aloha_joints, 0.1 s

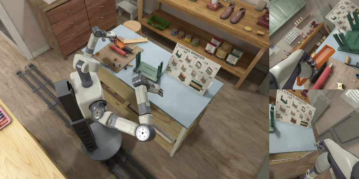R joints 111 52 -76 124 -99 102 -102, 462 -193 1151, 0 0 -100, 99 -17 0, 96, tips 15 -12 123, 21 106 124, 4 106 125, -13 107 122, -28 104 102. L joints 5 52 51 120 63 -100 0, 408 526 1080, 25 5 -97, -96 -6 -26, 0, tips 15 -40 124, 20 -54 126, 4 -51 125, -13 -49 122, -28 -49 109. Torso joints 657. Base. Camera 55 -871 2293, 21 54 -81, 93 -37 0
[0.082, 0.915, 0.887, 2.101, 1.096, -1.744, -0.004, 0.00, 0.015, -0.040, 0.124, 0.020, -0.054, 0.126, 0.004, -0.051, 0.125, -0.013, -0.049, 0.122, -0.028, -0.049, 0.109, 1.938, 0.915, -1.319, 2.170, -1.726, 1.785, -1.781, 1.00, 0.015, -0.012, 0.123, 0.021, 0.106, 0.124, 0.004, 0.106, 0.125, -0.013, 0.107, 0.122, -0.028, 0.104, 0.102, 0.657, 0.000, 0.000, 0.000]

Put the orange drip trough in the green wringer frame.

[0.174, 1.008, 0.655, 2.166, 1.043, -1.697, 0.234, 0.00, 0.015, -0.056, 0.118, 0.020, -0.041, 0.120, 0.005, -0.046, 0.122, -0.012, -0.046, 0.120, -0.027, -0.048, 0.109, 1.937, 0.917, -1.318, 2.171, -1.726, 1.784, -1.781, 1.00, 0.015, -0.012, 0.123, 0.021, 0.106, 0.124, 0.004, 0.106, 0.125, -0.013, 0.107, 0.122, -0.028, 0.104, 0.102, 0.657, 0.000, 0.000, 0.000]
